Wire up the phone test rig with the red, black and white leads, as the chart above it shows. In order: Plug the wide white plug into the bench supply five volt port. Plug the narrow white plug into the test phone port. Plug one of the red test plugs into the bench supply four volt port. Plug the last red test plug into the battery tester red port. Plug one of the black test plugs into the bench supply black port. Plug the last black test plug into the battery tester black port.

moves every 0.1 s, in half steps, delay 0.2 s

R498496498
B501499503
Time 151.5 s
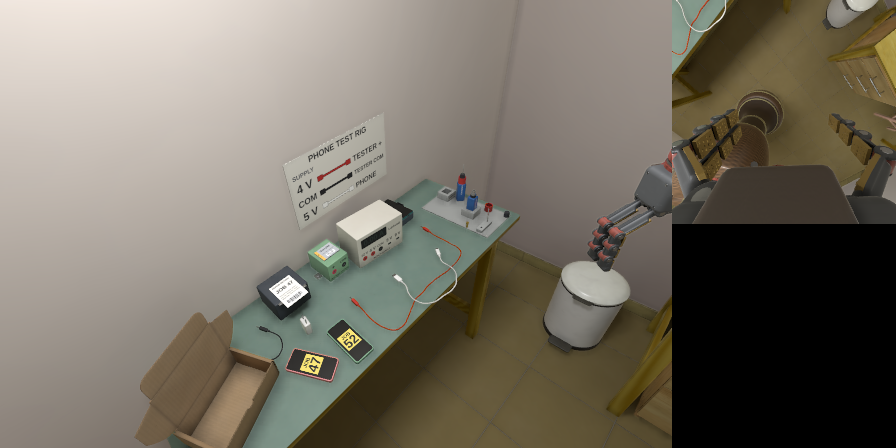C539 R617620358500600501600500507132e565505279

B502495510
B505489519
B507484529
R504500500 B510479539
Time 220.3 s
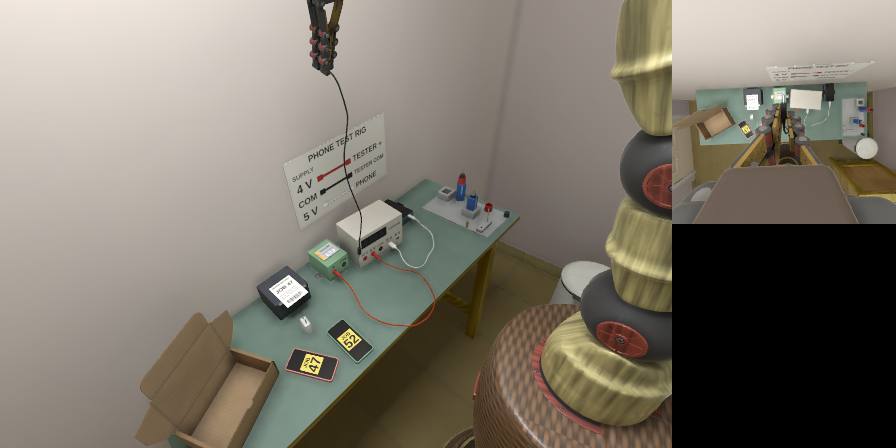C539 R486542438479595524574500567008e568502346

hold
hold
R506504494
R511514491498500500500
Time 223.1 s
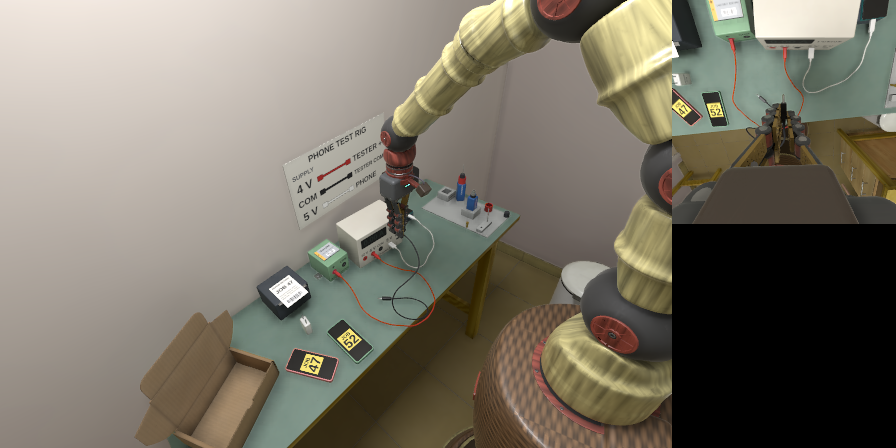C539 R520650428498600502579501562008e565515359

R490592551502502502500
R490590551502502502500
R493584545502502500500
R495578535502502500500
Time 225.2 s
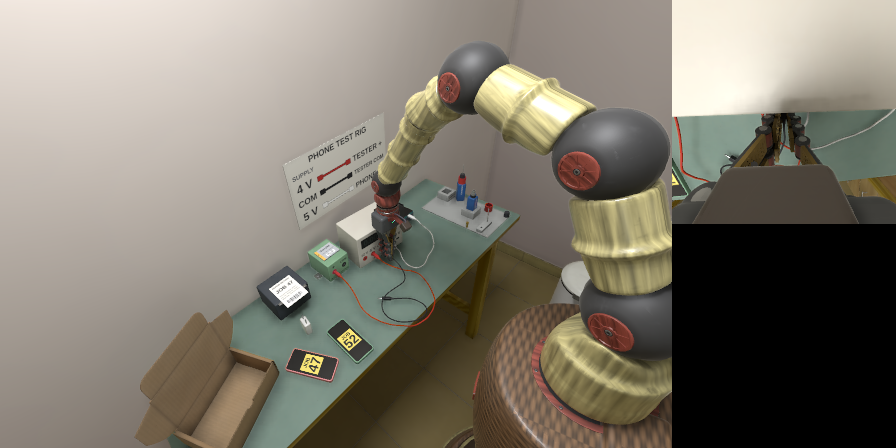C539 R514696452498600503581500559008e549546392

R496496504
R494496506502500502500
R493494511
R493494511
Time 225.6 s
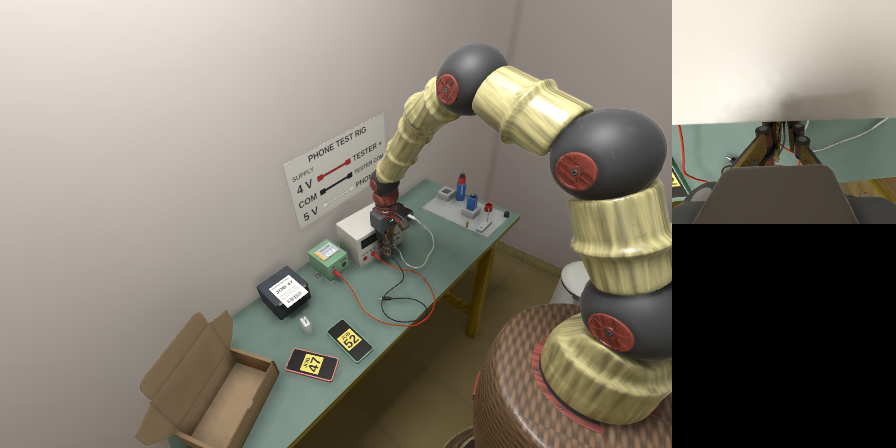C539 R513696453498600503581500559008e548547393

R491492513
R489492515504500502500
R487492517
R487492517504500504500
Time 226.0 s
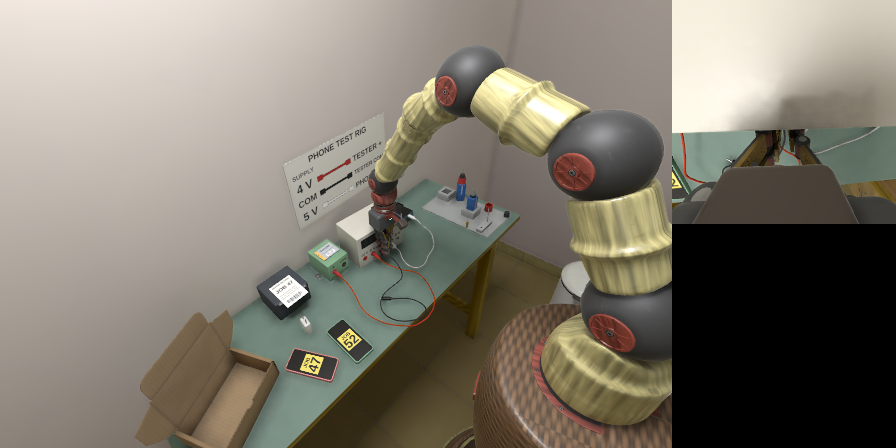C539 R512696455498600502581500559008e548548394

R489490515
hold
R489492515
R493492511504500502500
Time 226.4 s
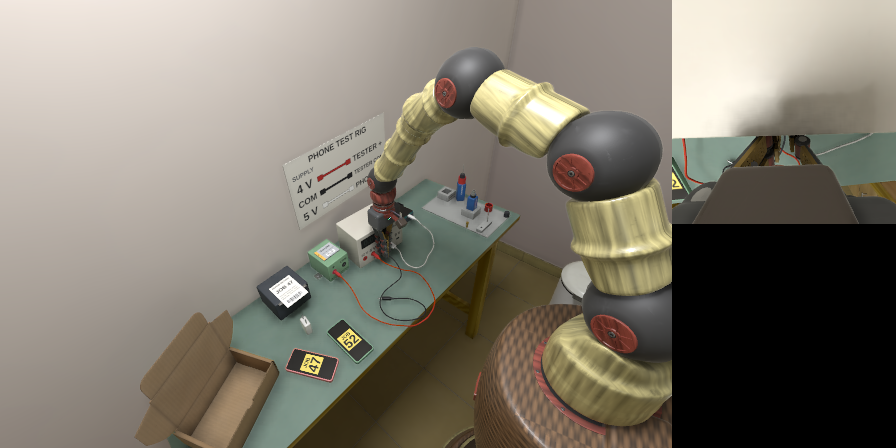C539 R511696455498600502581500559008e547549394

R496494504
R498496502502500502500
R500496500
hold
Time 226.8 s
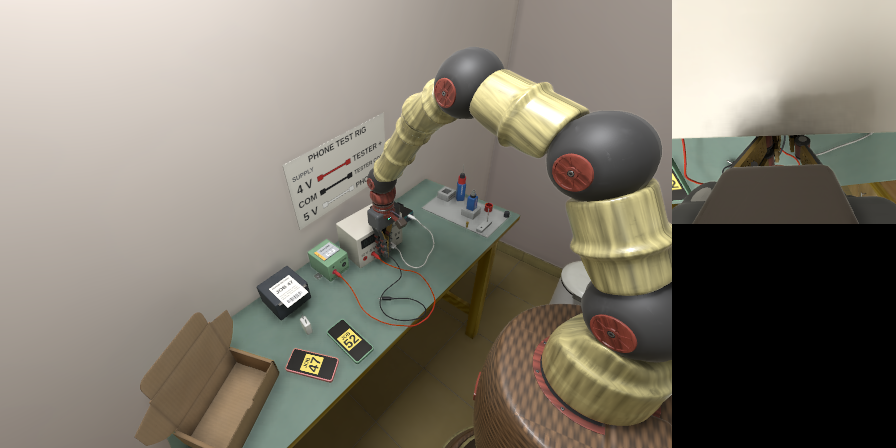C539 R511696455498600502581500559008e547549394

hold
R500496500502500500512
hold
hold
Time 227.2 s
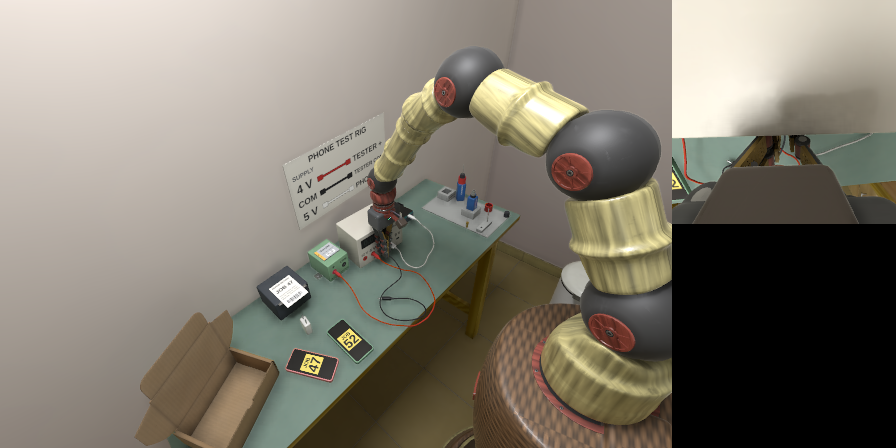C539 R511696455498600502581500559008e548548394

hold
R500496498
hold
R502490494
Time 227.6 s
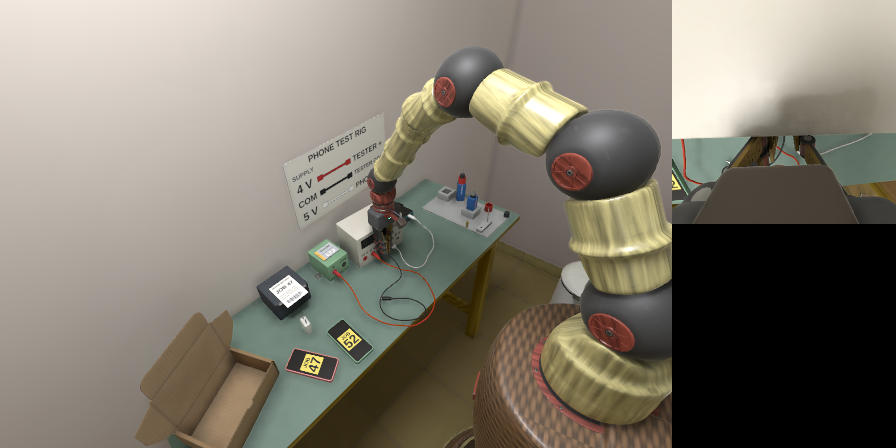C539 R511696456498600503581500559018e548548394

R505480490
R511468481
R516458473500496500500
R513460459500484500500
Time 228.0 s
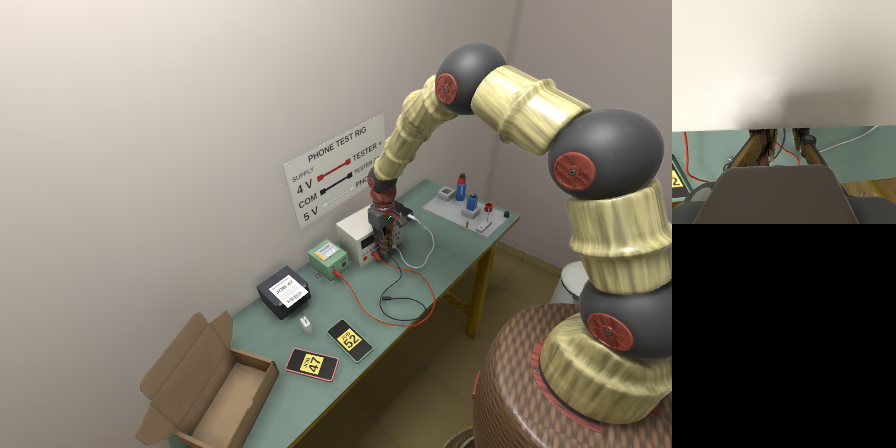C539 R512694455498600503581500559020e548547393

R504478444500468500500
R496494424500450500500
R495500406498434500500
R494500394498428500500
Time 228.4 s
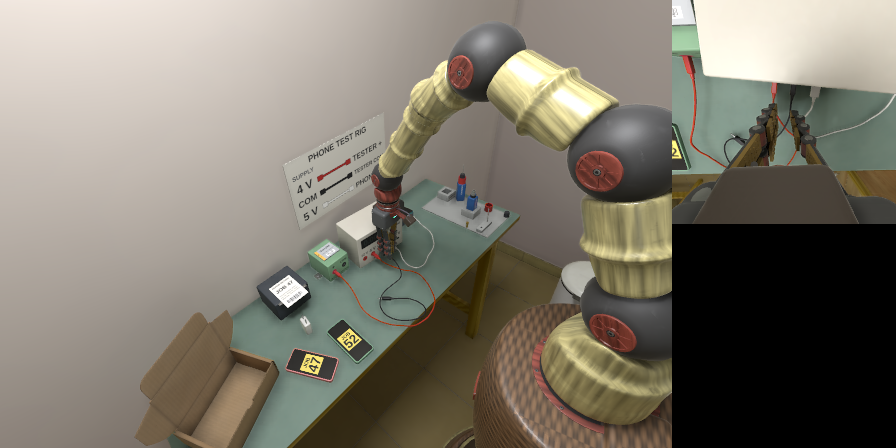C539 R513688445497600503569500572020e551539386

R493498392500426500500
R496504404500432500500
R496512424498446500500
R496524450498466500500
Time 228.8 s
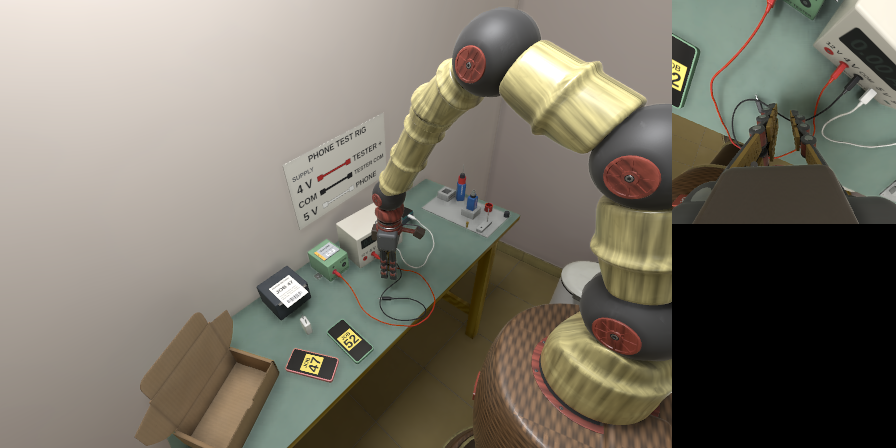C539 R512688423497600502522499597020e550533376

R500536476498484500500
R503536492498494500500
R502524500
R502510500
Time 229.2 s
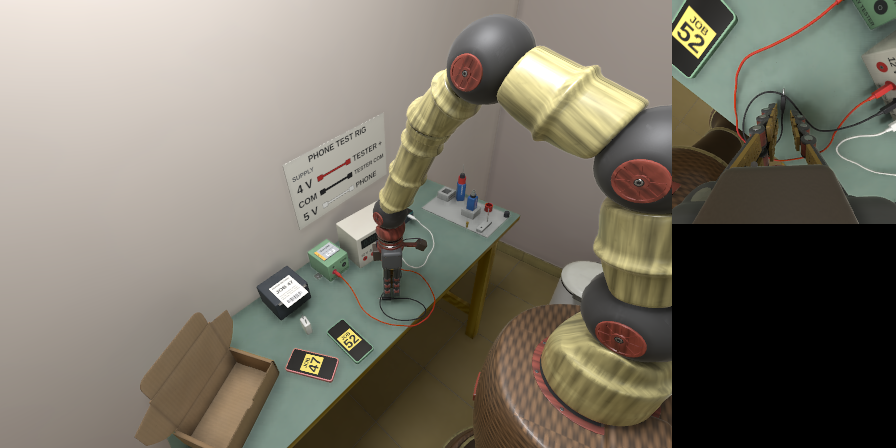C539 R511695413497600500500500600020e547535373

hold
hold
hold
hold
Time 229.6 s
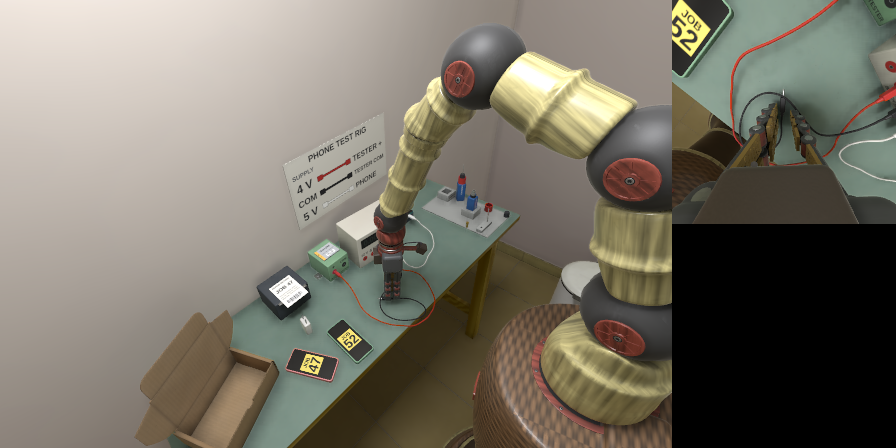C539 R511698414497600500500500600020e546537375

R502502498500504500500
R502506496500508500500
R504512494500512500500
R506516494502514500500
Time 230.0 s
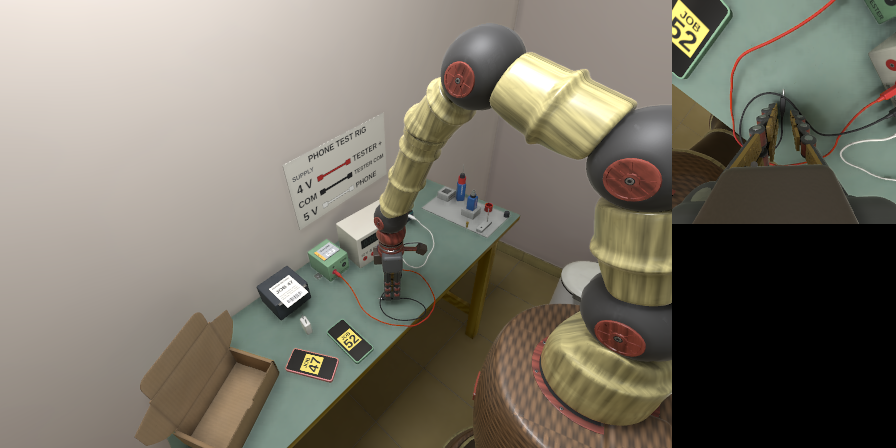C539 R511698414497600500502500600020e546537375

R504514496502512500500
R500508498
R496502500500502500500
R494500498
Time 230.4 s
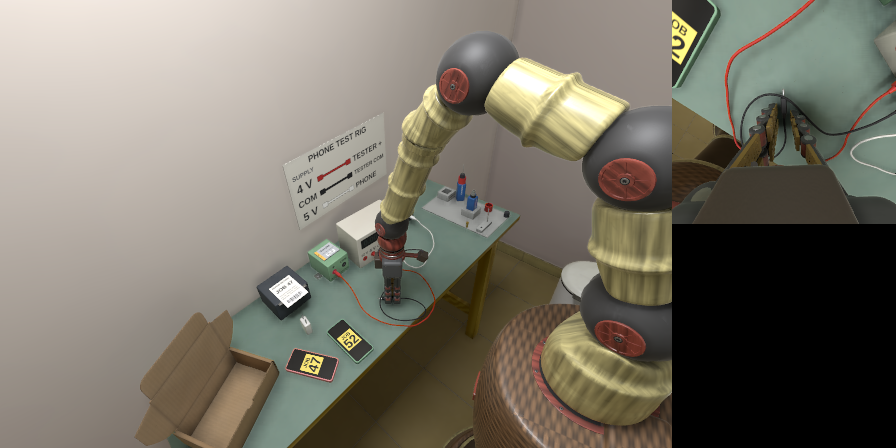C539 R512702413497600501511499599020e544539376

hold
hold
hold
R502496500500500500489
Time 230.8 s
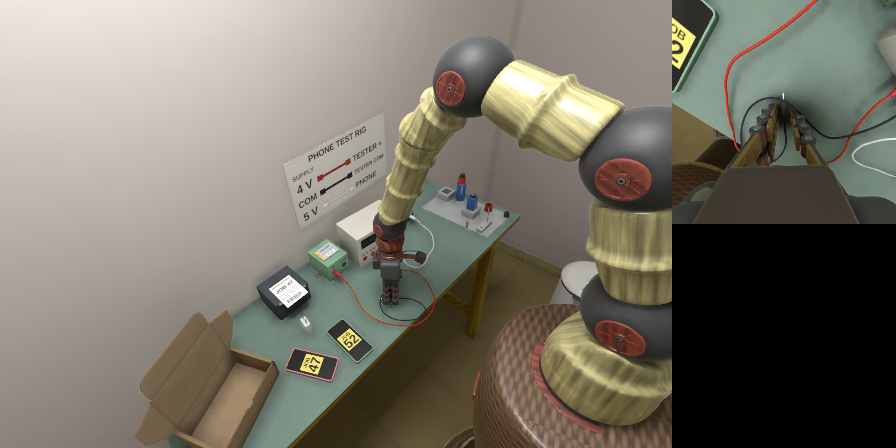C539 R511703413497600501511499599020e543540376

hold
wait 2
R500496498
hold
R500500498
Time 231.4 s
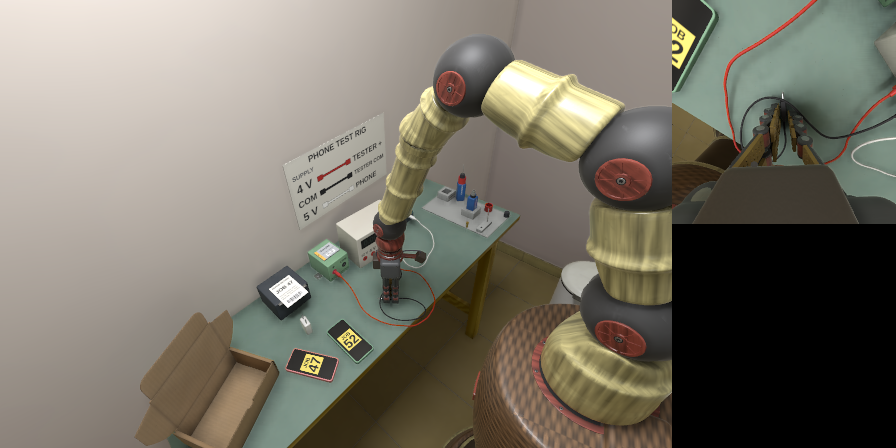C539 R511702413497600501511499599009e544540376

R502508498
R502512498
R502514498
R502514498500500500495
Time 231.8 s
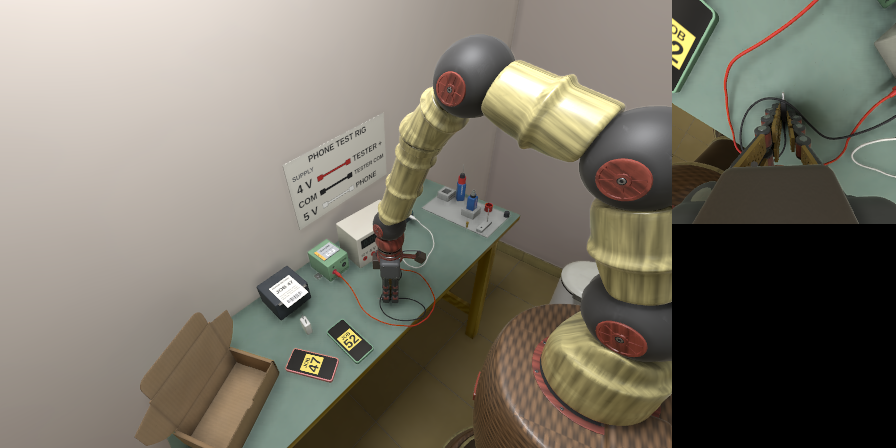C539 R510703413497600501511499599010e543541377

R502514498500500500495
R504510498500500500495
hold
R504510498500500500500
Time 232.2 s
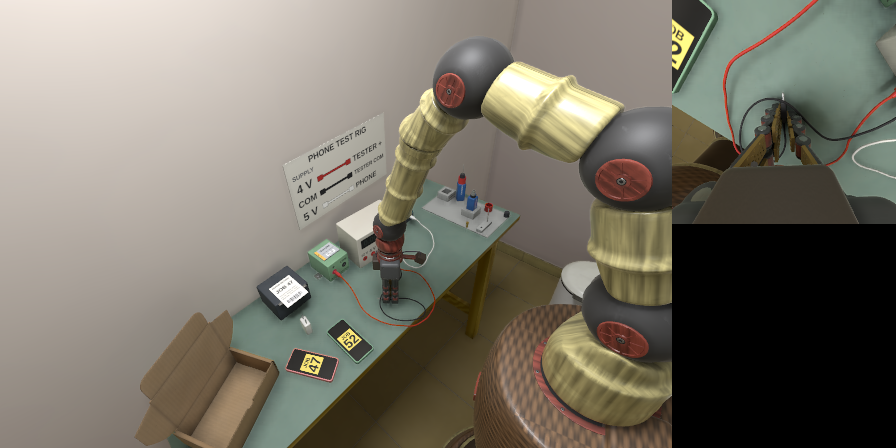C539 R510703413497600501511499599009e543541377

hold
hold
hold
hold
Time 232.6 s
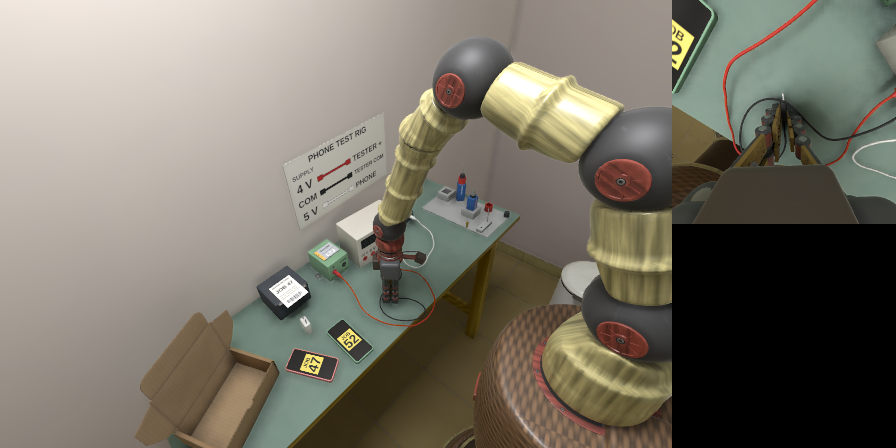C539 R510703413497600501511500599008e543541377

hold
R516506497
R528498496
R540484493
R542466493
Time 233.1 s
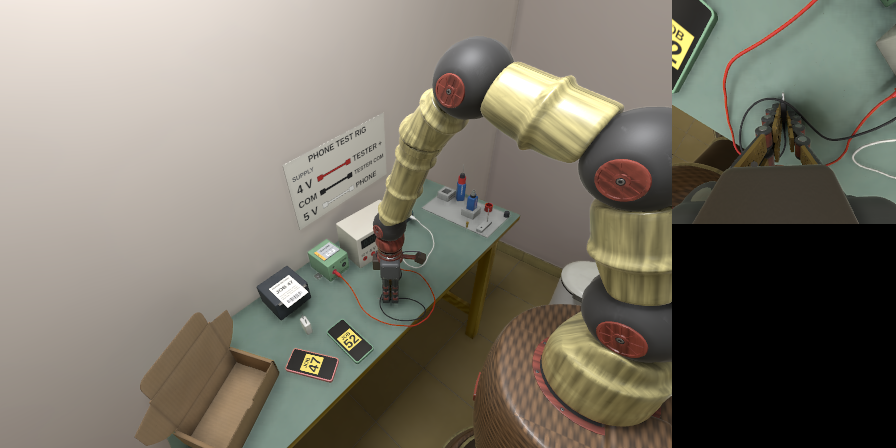C539 R511703413497600501511500599008e543541377

R528450494
R510446497
R496456502500502498500
R487470507500508498500
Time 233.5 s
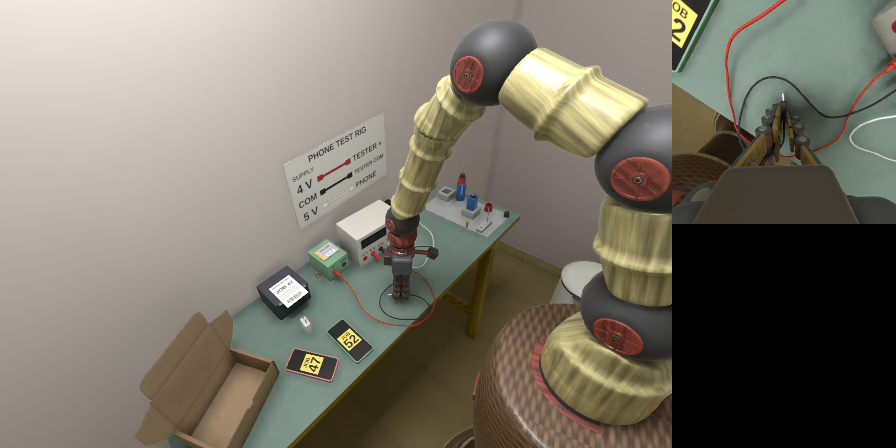C539 R518697412496600501511499599008e550535374

R466484521500522500500
R441492539500540500500
R420496554500554500500
R411498561500560502500
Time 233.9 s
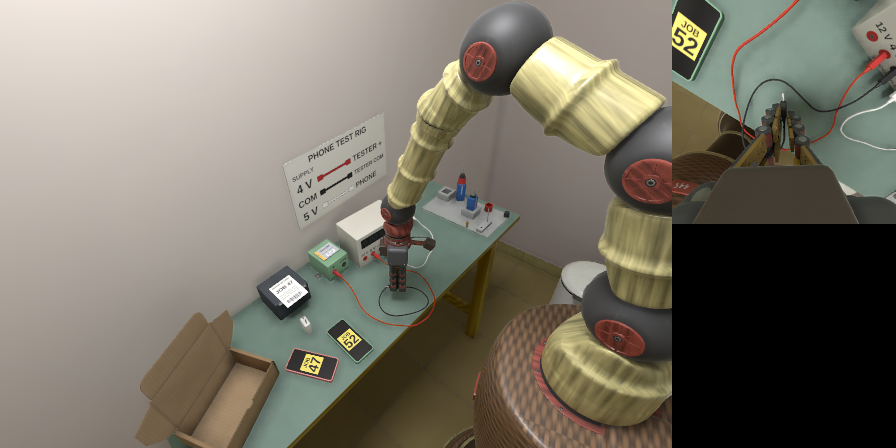C539 R515691414497600502519499598008e550532372

R411498561500560502500
R420498554502554502500
R447504536502538502500
R471512518502522502500
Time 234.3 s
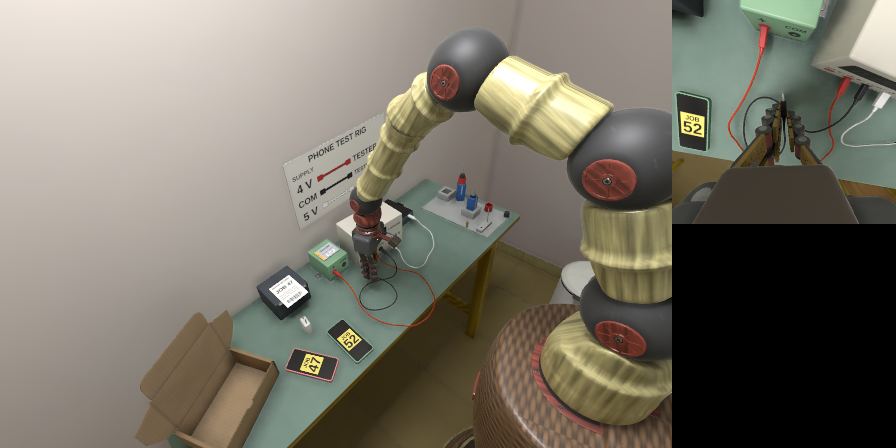C539 R496691427498600501558500581008e540539378

R489518509502510502500
R494520504
R493514509
R489502511
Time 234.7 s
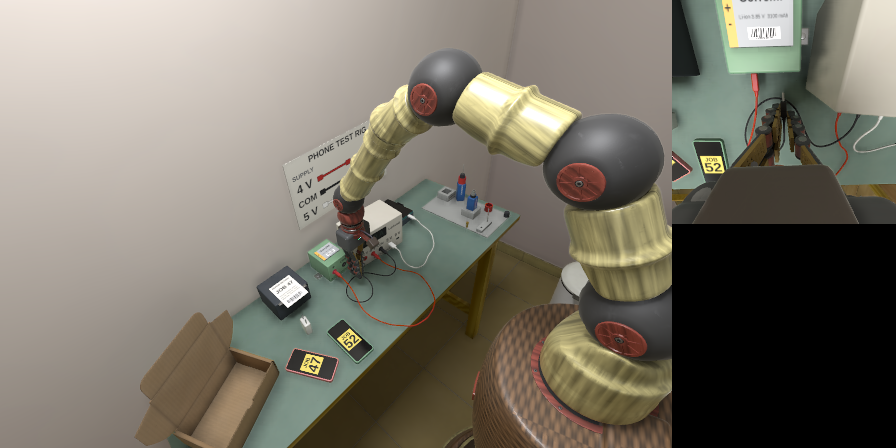C539 R487694433498600502573499568008e535545381

R491494511
R494496504
hold
hold
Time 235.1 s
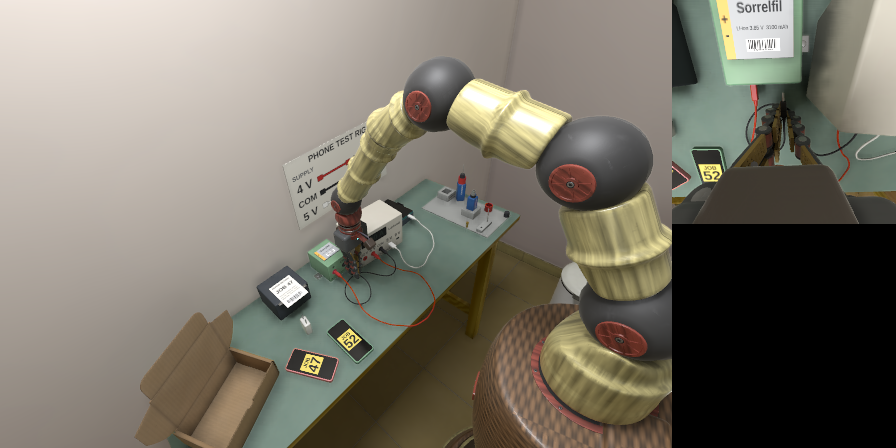C539 R485696436498600503573499568008e534548383

hold
R498496502
R494498506
R494498506
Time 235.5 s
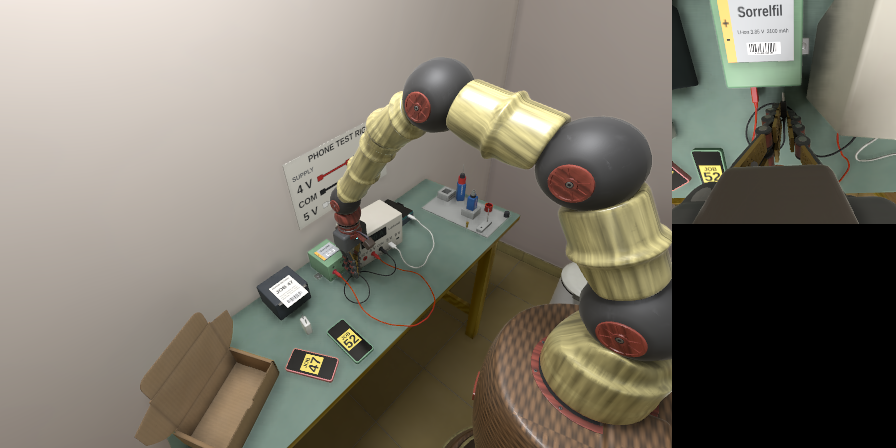C539 R485696436498600503573499568008e533548383

R494498504
R494496504500500502500
R496496504
R496494504
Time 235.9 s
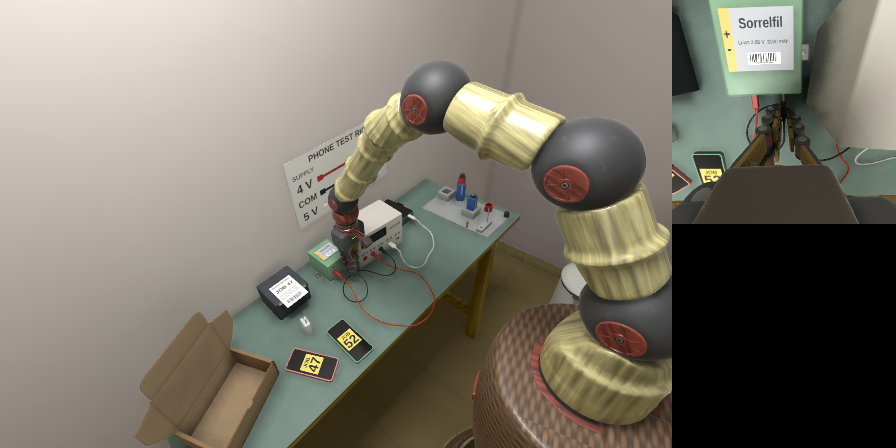C539 R483696438498600503573500568008e533549384

R494494504
R492494507
R489494511502500502500
R485494515504500504500
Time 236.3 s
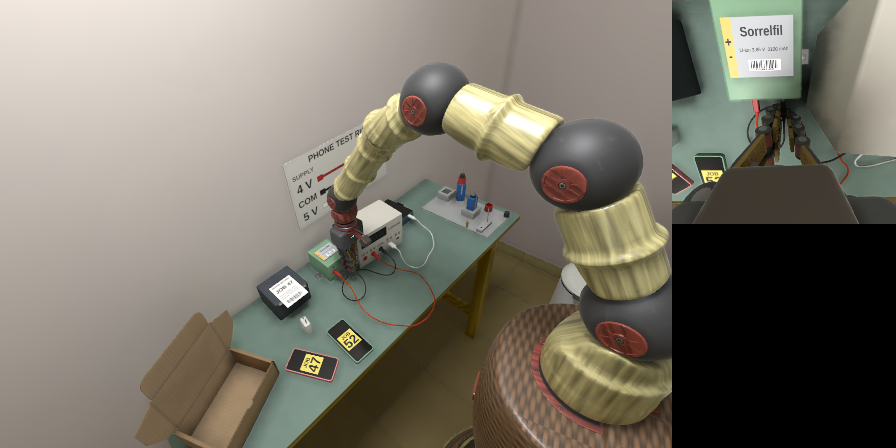C539 R482696439498600502573500568008e532550385

R481492520
R478492524504500504500
R476490526506500506500
R472490530
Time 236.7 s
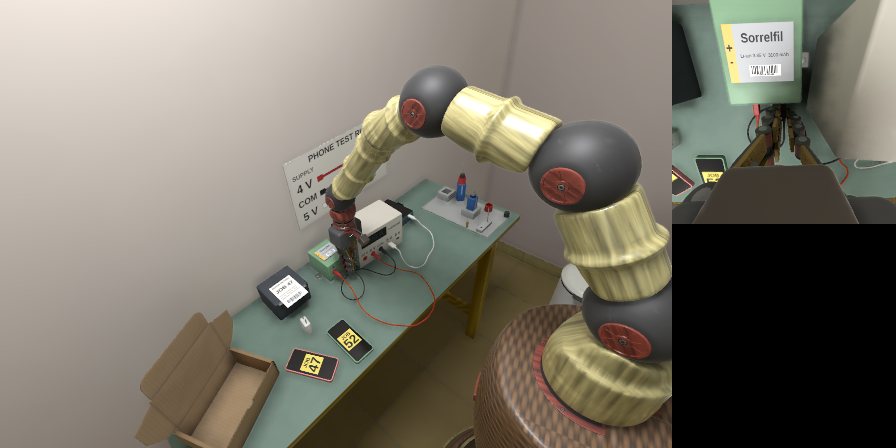C539 R482696440498600502573500568008e532551385

R469488535509500507500
R469488535
R472490532
R482492522507500508500
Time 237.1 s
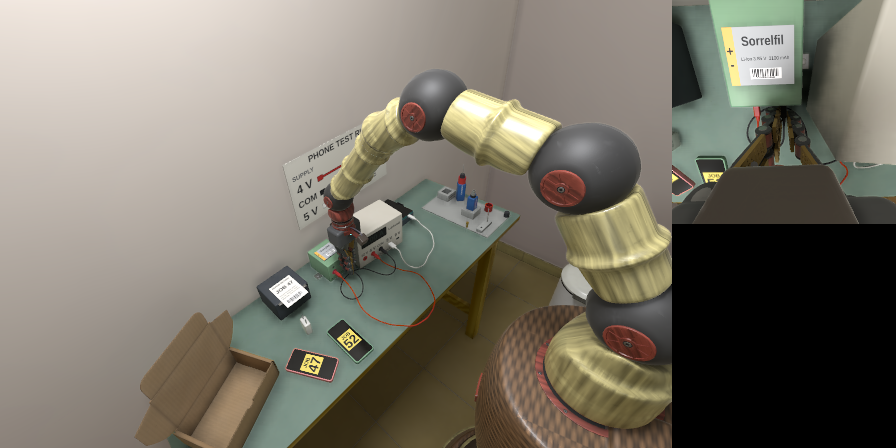C539 R481696440499600502573500568008e530553386

R491494513504500506500
R496494506502500504500
R498496504500500502500
hold
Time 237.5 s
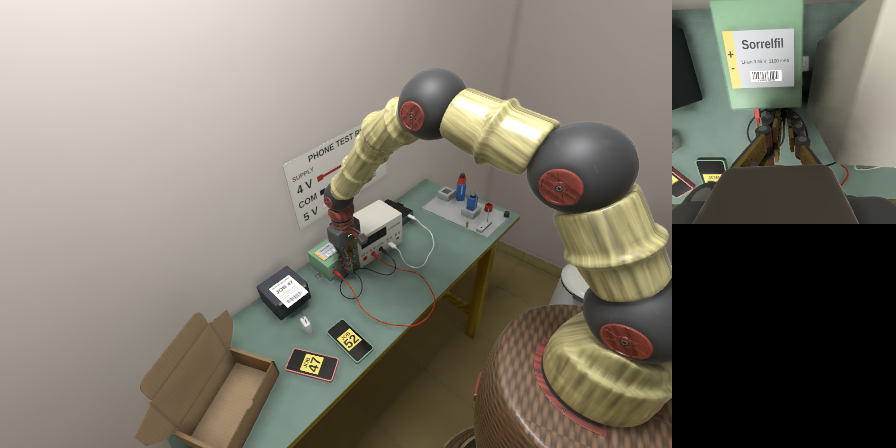C539 R480696440498600502573500568008e531552386

R498496502
hold
hold
R498496502502500500512
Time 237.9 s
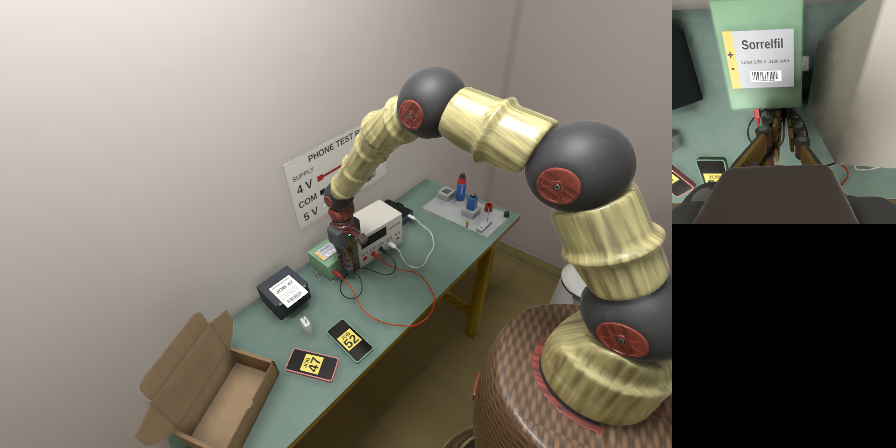C539 R480696440498600501573500568008e531552386

hold
hold
hold
hold
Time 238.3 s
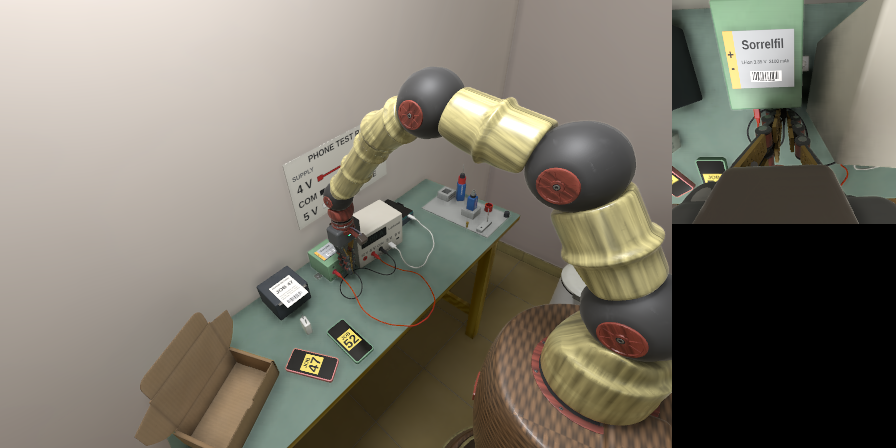C539 R480696440499600502573500568008e531552386

hold
hold
hold
R506490496
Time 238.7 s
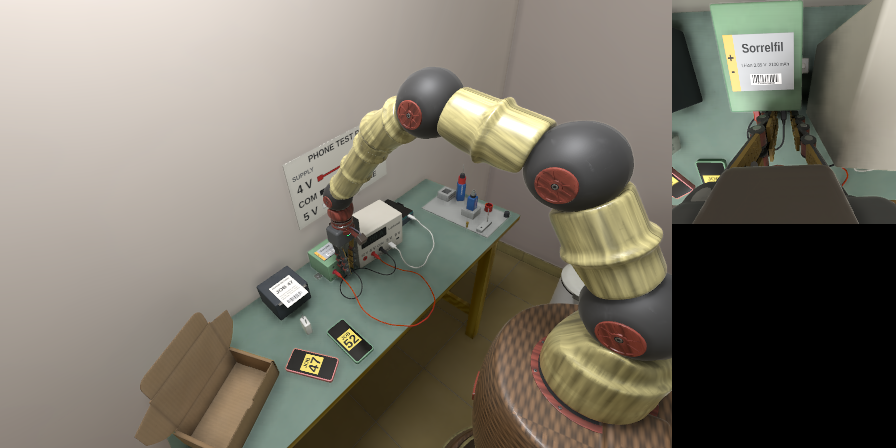C539 R480696441498600502573500568020e531551386

R509480491
R515464483
R520450472
R523442460
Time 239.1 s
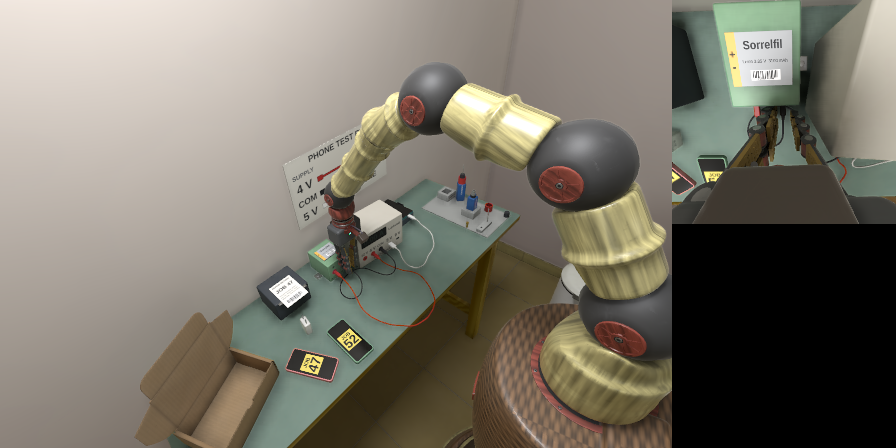C539 R481693440498600502573500568020e532550385

R526442446
R527444438
R527442434
R524452444
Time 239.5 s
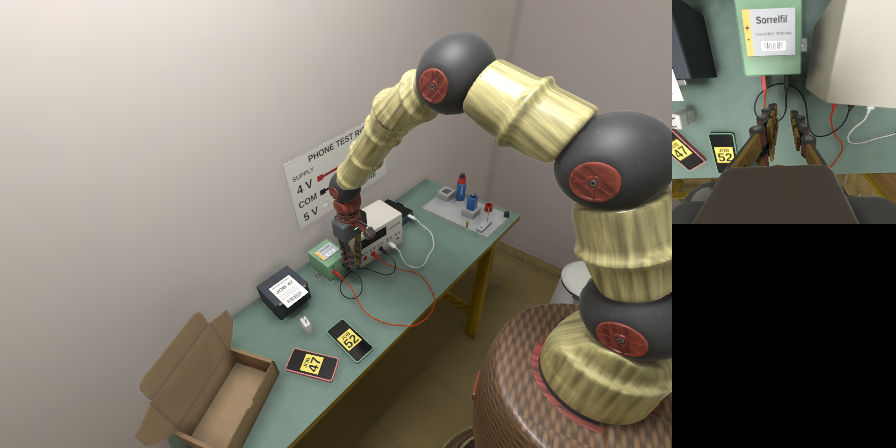C539 R486682431498600503573500568020e538539377

R517468463
R508484479
R504492494
hold
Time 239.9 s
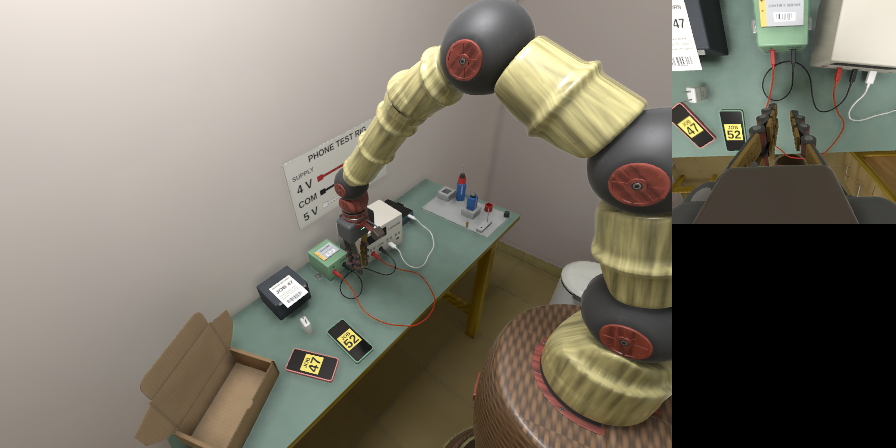C539 R491673420498600503573500568020e543529368

hold
hold
hold
hold
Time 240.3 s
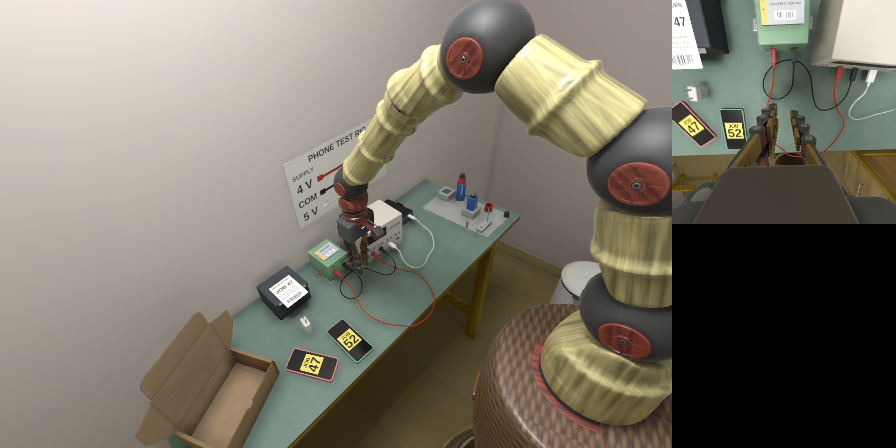C539 R491673420498600502573500568020e544529368

hold
hold
hold
hold
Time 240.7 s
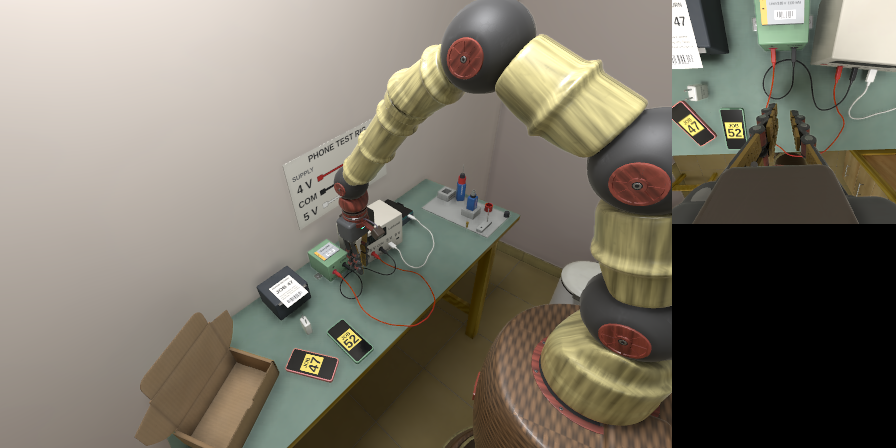C539 R491673420498600502573500568020e544529368

hold
hold
hold
hold
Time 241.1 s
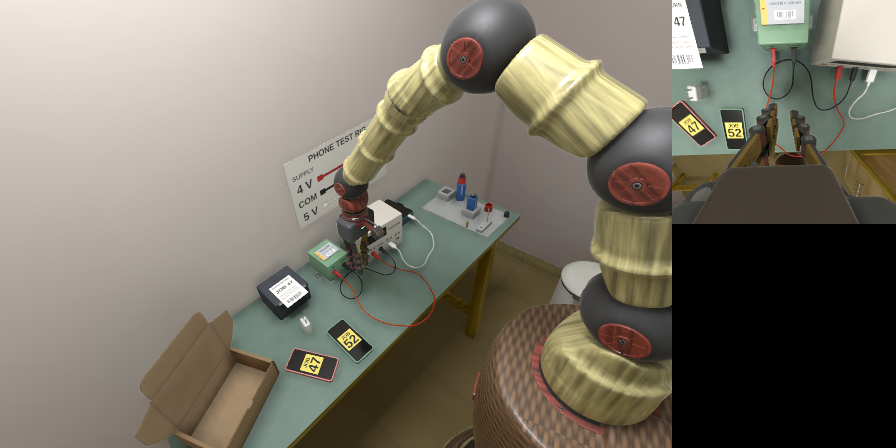C539 R491673420498600502573500568020e544529368

done
